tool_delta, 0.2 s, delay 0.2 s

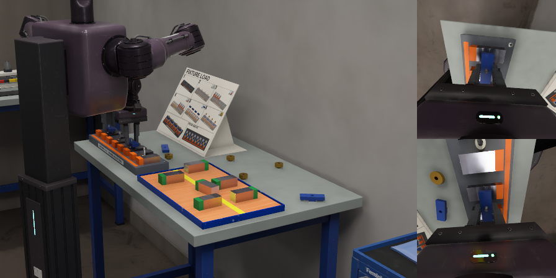R -284 689 2340, 0 100 0, -88 0 -48, 26. L -397 690 2544, 0 100 0, 87 0 49, 26. Base. Camera 744, 0 28 96, 100 0 0

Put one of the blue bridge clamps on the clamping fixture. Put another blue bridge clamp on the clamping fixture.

R500500506500500500489 L500499506500500500489 B500500500
